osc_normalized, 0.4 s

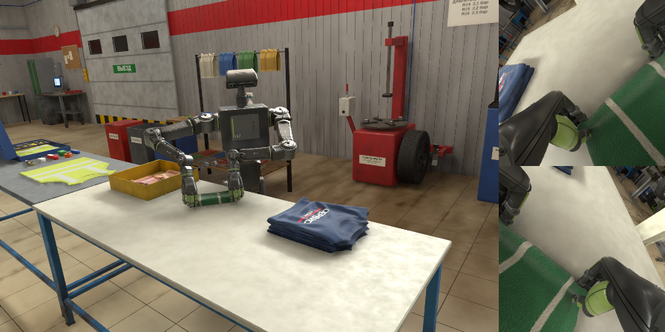R 421 -324 21, -17 -2 -99, 98 13 -17, 6, tips 17 31 124, 22 52 126, 3 52 127, -12 47 122, -28 49 109. L 416 -124 21, -18 1 -98, -98 8 18, 5, tips 16 -30 124, 22 -51 126, 3 -50 126, -12 -47 122, -28 -49 109. Base. Camera 2190 -233 729, -95 11 -29, 13 99 -6

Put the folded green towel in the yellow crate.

[0.001, 0.007, 0.033, 0.007, -0.016, 0.002, 1.00, 0.000, 0.000, 0.000, 0.003, -0.011, -0.006, 0.000, 0.000, 0.000, 0.000, 0.000, 0.000, 0.000, 0.000, 0.000, -0.003, -0.003, 0.037, -0.008, -0.010, -0.002, 1.00, 0.000, 0.000, 0.000, -0.002, 0.006, -0.003, 0.001, 0.012, -0.002, 0.000, 0.000, 0.000, 0.000, 0.000, 0.000, 0.000, 0.000, 0.000]
